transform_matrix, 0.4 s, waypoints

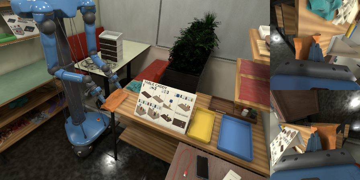R 489 -156 71, 69 1 -72, -72 -1 -69, 2. L 485 89 70, 69 1 -72, 72 2 69, 2. Base. Camera 1236 -959 915, -40 72 -56, 87 50 2
right matrix: 0.020 -0.724 0.690 0.489 -1.000 -0.015 0.013 -0.156 0.001 -0.690 -0.724 0.071; gripper: 0.002
left matrix: -0.020 0.720 0.693 0.485 1.000 0.017 0.012 0.089 -0.003 0.693 -0.721 0.070; gripper: 0.002
base: 0.000 0.000 0.000

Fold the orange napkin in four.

right matrix: 0.018 -0.570 0.821 0.463 -1.000 -0.012 0.013 -0.160 0.003 -0.822 -0.570 0.036; gripper: 0.000
left matrix: -0.020 0.567 0.823 0.456 1.000 0.016 0.014 0.089 -0.005 0.823 -0.568 0.035; gripper: 0.000
